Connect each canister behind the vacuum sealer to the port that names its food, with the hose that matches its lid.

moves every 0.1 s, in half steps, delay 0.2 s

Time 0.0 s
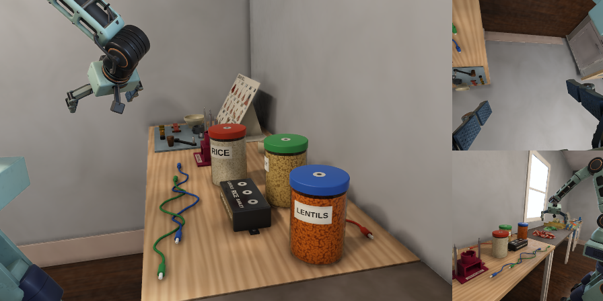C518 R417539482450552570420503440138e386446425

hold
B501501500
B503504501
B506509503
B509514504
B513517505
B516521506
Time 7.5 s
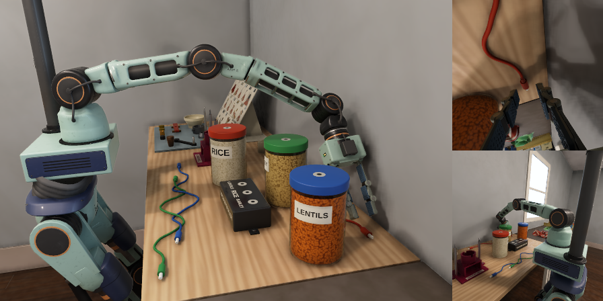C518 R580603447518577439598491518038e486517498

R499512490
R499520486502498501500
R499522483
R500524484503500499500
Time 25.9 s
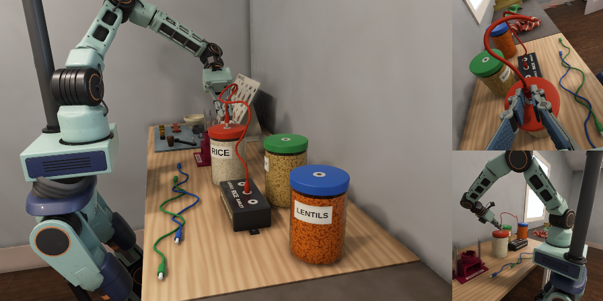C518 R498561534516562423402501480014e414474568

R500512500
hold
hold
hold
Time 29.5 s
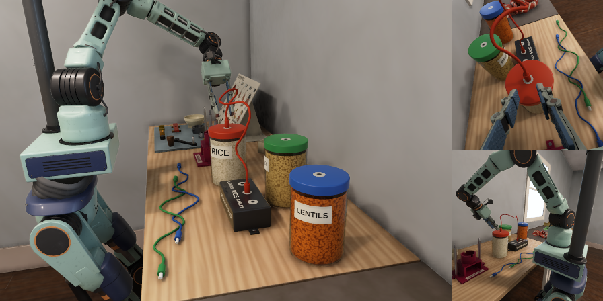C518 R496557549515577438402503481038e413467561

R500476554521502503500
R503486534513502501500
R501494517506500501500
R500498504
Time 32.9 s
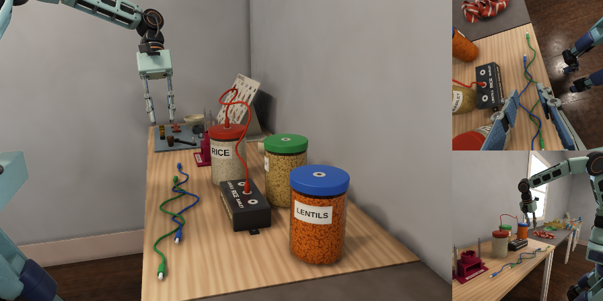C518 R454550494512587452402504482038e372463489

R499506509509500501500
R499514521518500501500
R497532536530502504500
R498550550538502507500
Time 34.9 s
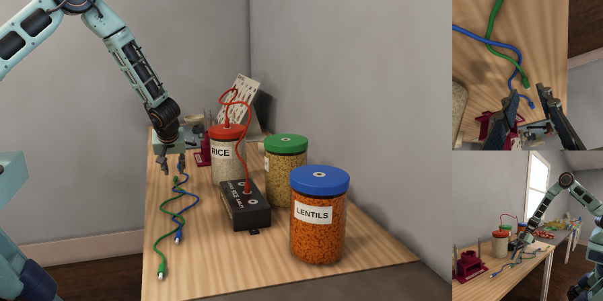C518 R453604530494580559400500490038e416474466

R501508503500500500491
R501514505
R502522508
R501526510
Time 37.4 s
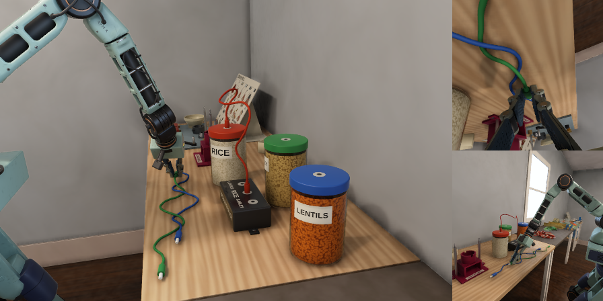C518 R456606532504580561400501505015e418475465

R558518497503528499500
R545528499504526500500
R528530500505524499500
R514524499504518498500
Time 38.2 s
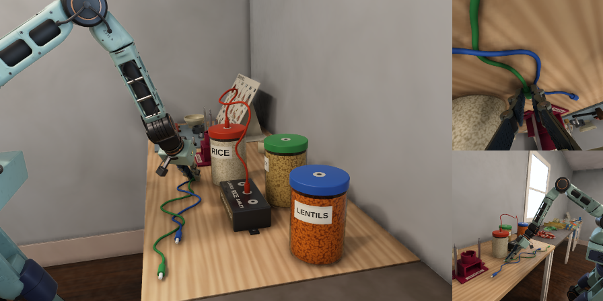C518 R469611531521576561406499534015e422481465

R502506501498500499517
R500502500500500500500
hold
R496502502
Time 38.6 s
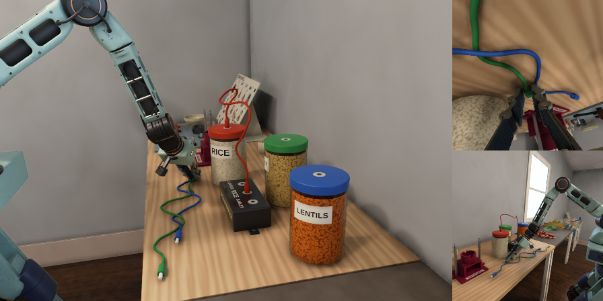C518 R469611531522576561406499534027e422480465

hold
hold
hold
hold
R496496495500496500506
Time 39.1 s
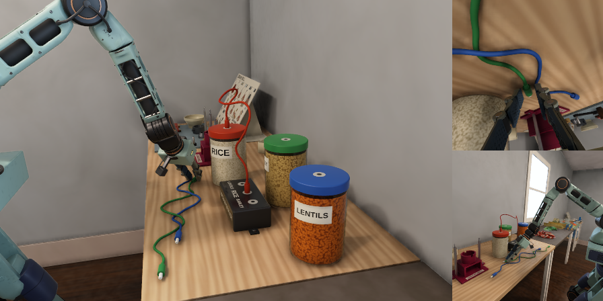C518 R469611531522576561406499534031e422480465

R490486494498492499500
R479472504497484501500
R469462521496474500500e485476491
R463464550496466500500e479484515
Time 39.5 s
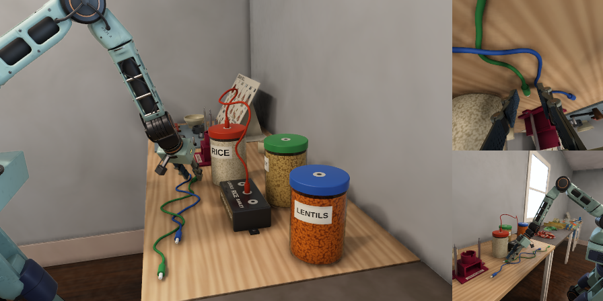C518 R466608531518577562404500528038e421478463

R459470580496462500500e474498543
R460484595497462501500e478514559
R462492598499460502500
R471504587499462502500
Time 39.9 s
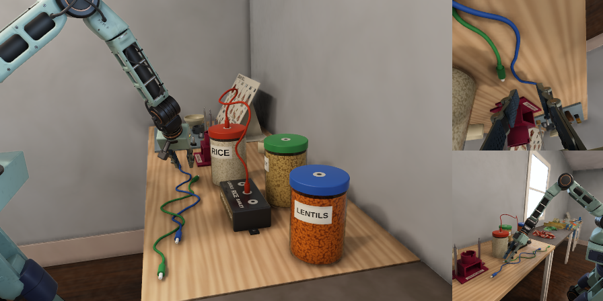C518 R458602546501579562400500501038e416477471

R478512571500466500500
R486514547503474499500
R492510525503484499500
R497506510
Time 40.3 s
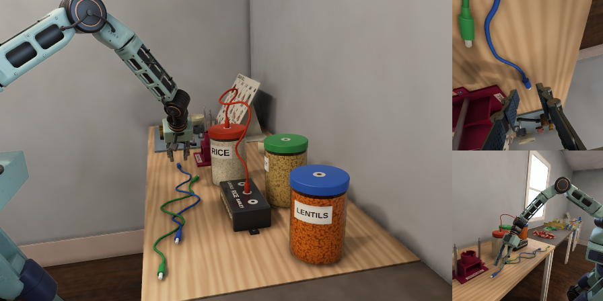C518 R453603562485579559403500476038e416486481

hold
R500500500500500500500
hold
hold
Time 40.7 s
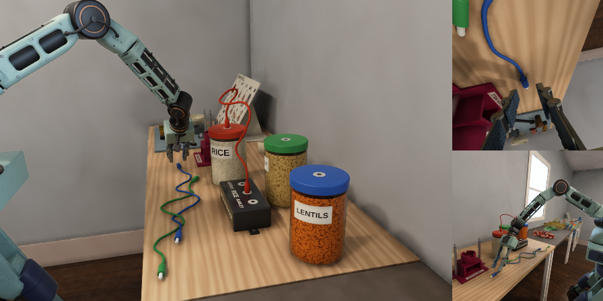C518 R452604563483579559404500473038e416488482

R502510501500500500491
R502520504500502500500
R502530508
R500532512503502499500
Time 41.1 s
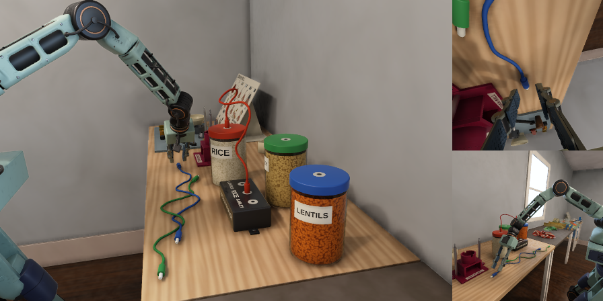C518 R453606563483579559404500473029e417489483

R499528509
R501518505
R499508502
hold
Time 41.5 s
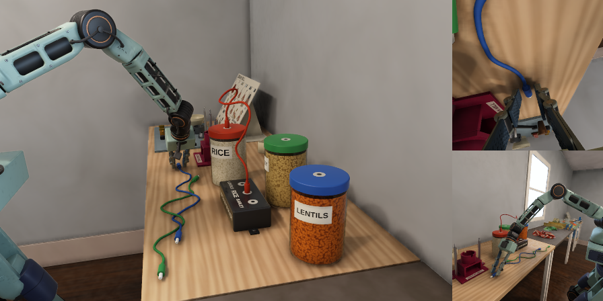C518 R453612565484578560403500474029e419494484

hold
R500502500500500500490
R500502500500500500490
R500502500500500500490
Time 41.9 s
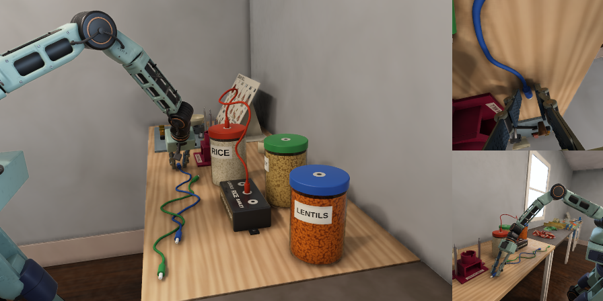C518 R452612565484578560403500474028e419494484

R502500501500500500481
hold
hold
hold
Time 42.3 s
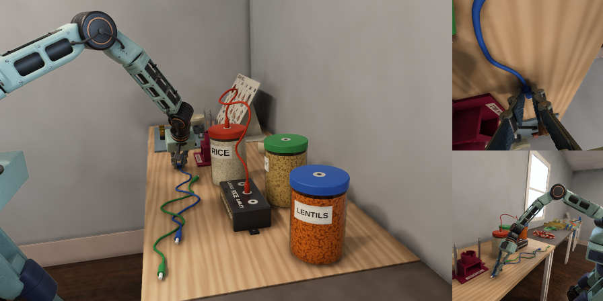C518 R453612565484578560403500474015e419494484

hold
hold
hold
R498494499498500499500
R499484495497498493500
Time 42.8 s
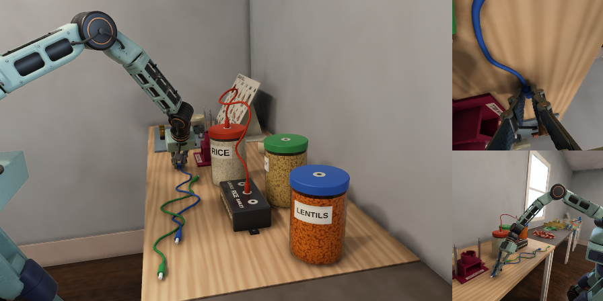C518 R453612565484578560403500474014e419494484

R497468486493494484500
R495456474489492475500
R495446455485490467500
R495440439482488464500
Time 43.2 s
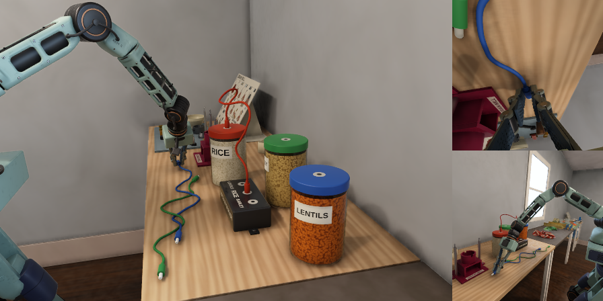C518 R452606562491582556405510471014e413485483

R500440426479486462500
R508446416478484463500
R517452413475484464500
R527458412474486466500
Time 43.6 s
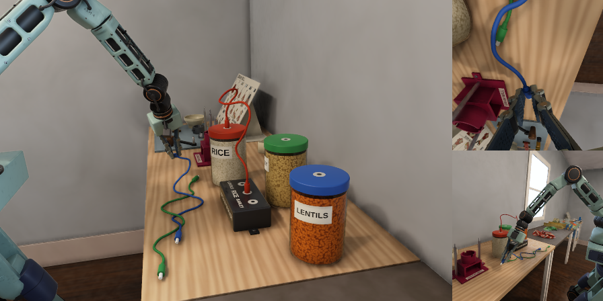C518 R452593547511589544414531459014e399467478

R535466414473486467500
R543474414472486469500
R549480418469486470500
R555486421469486470500
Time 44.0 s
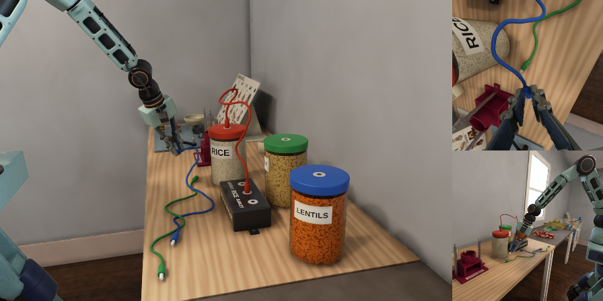C518 R459585528529591529429541443014e387459476

R563490426467486469500
R568494429466486471500
R571498436464488474500
R575502440464488474500
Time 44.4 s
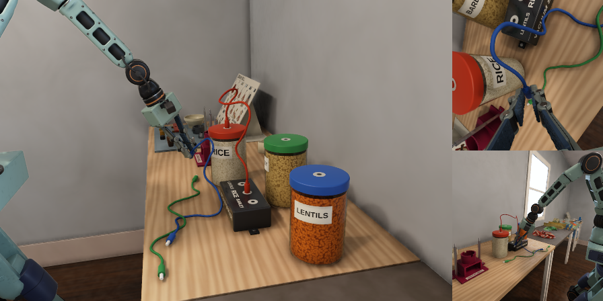C518 R472583512547587513445540426014e381460482

R578508444463488476500
R580512448462488477500
R579516454462490477500
R573518460461490479500
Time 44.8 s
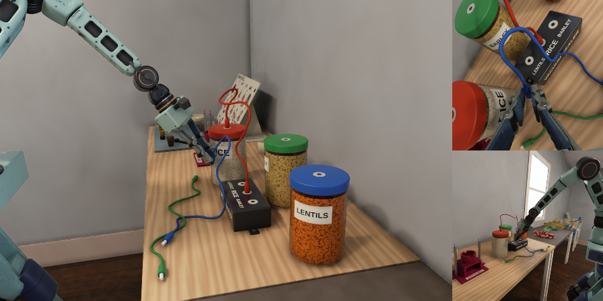C518 R488584499561579495459526413014e380472495

R559518472463490480500
R546520481465492484500
R528518491475496487500
R516514496484498492500
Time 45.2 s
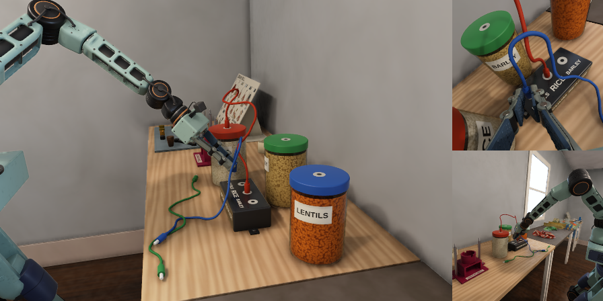C518 R502588492571567480467506406014e379492510

R505506499493498496500
hold
hold
hold
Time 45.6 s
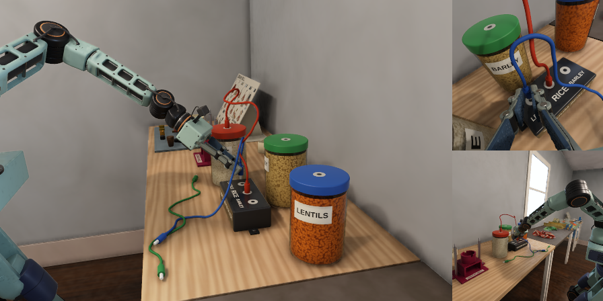C518 R504590492574562476468501405014e377500514

R503508499
R504514500
R504518500
R503518499
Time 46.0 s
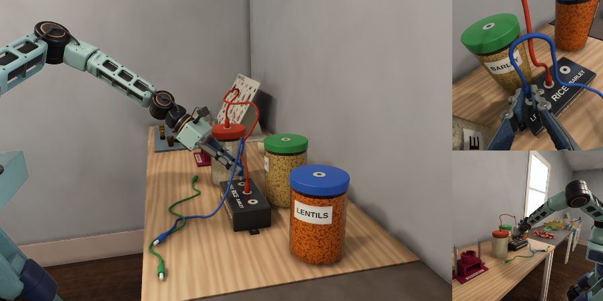C518 R504591492574563476468501405014e378501514

R503516499
R500514500
R499512502
R500512500
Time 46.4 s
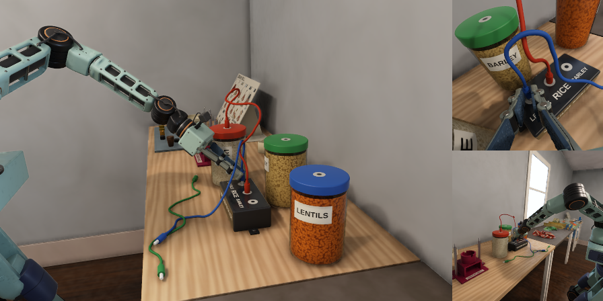C518 R505594492574562476468501405014e379504514

hold
R500510500
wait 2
R498520499500500504500
R498530496501500505500
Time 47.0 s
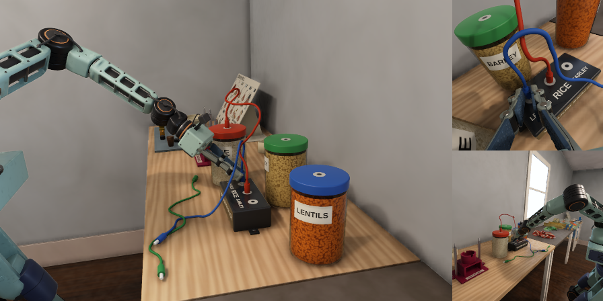C518 R505595492575562476468501405014e379505515

R498532496500500507500
R496540495499502509500
R496540495499502509500
R502502501501500503500
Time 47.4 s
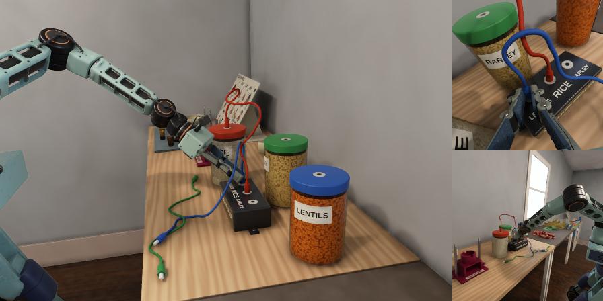C518 R505597492574562476469501405015e379506515

hold
hold
R503502499502500501500
hold
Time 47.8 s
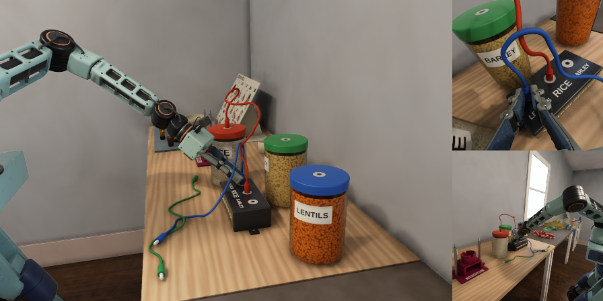C518 R505597492574562476469501405014e379506515

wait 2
R503500502
R503498502501500498500
R503496502
hold
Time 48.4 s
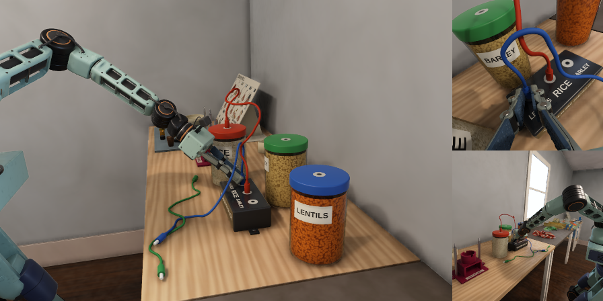C518 R505597492574563476469501405014e379505515

hold
R503500502501500498518
R503502499500500500500
hold
R500502500
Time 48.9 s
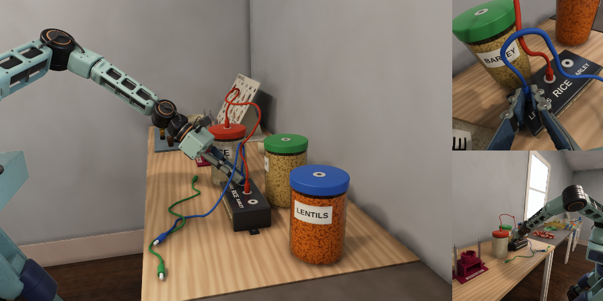C518 R505597492574563476468502405019e380506515

hold
hold
hold
hold
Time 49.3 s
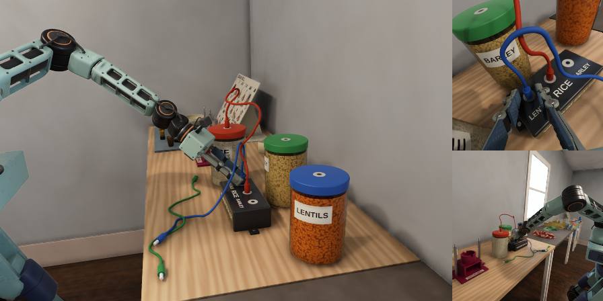C518 R505597492574563476469501405032e380506515

R492496502499498502506
R482492503497498505500
R467486504492492514500
R455484501484488523500
R446482493479484532500
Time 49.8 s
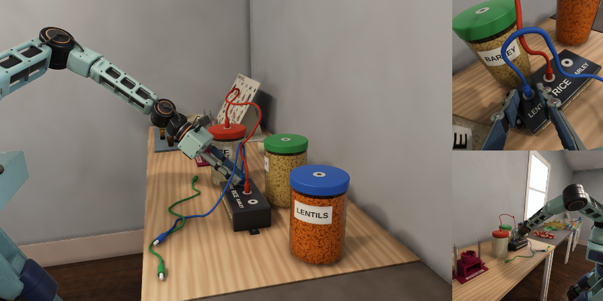C518 R502596493573565476470498405039e378501513

R437484488476480539500
R433486479477476542500
R435488473478474540500
R437492465480474542500
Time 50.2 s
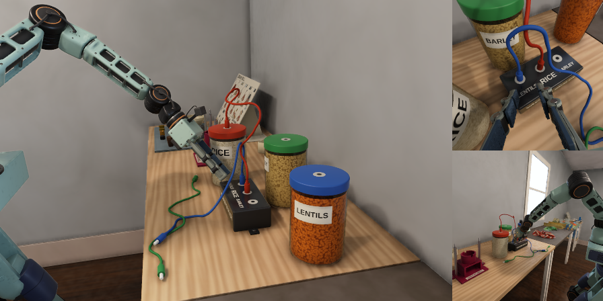C518 R490592491559577474487478403038e380483504

R440494460481474543500
R444496453484472542500
R448498448488472544500
R452502443490470543500
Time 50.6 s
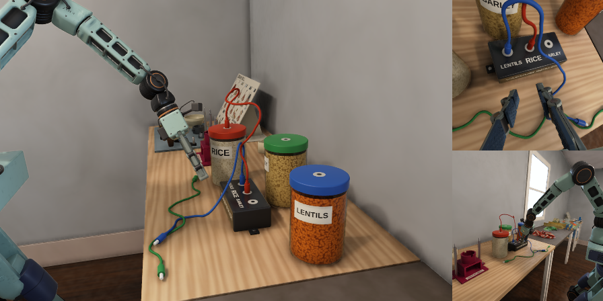C518 R476591483539588472516464408039e385470491

R458506442493470543500
R462510440493468543500
R467512438496468542500
R473516437500468542500
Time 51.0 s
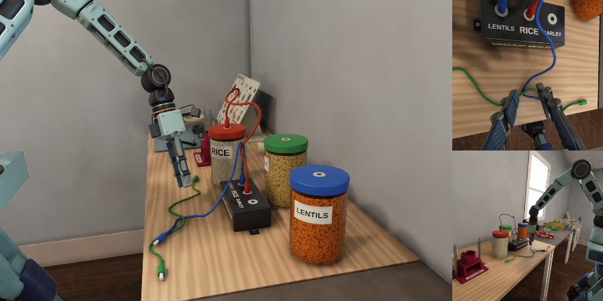C518 R466591471517594472547467418038e395463477

R475520436503468542500
R480524439503468542500
R485526444506468541500
R491528453510470538500
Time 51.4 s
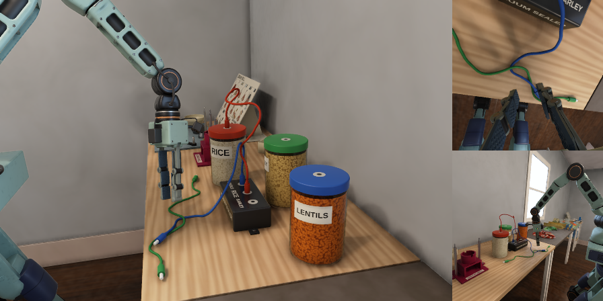C518 R460595457494596473573486433038e407465465

R495528462509472536500
R497522477508478526500
R498516487506486517500
R499508495
